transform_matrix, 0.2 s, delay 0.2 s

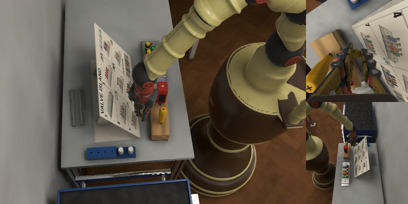R 527 92 155, 0 1 -100, 89 -45 0, 15. Base. Camera 616 617 1280, -11 -45 -89, -99 10 7
matrix: 0.452 0.892 0.001 0.527 0.892 -0.452 0.014 0.092 0.013 -0.005 -1.000 0.155; gripper: 0.015
base: 0.000 0.000 0.000

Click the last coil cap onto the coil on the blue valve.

matrix: 0.298 0.954 0.000 0.551 0.954 -0.298 0.000 0.002 0.000 0.000 -1.000 0.189; gripper: 0.007
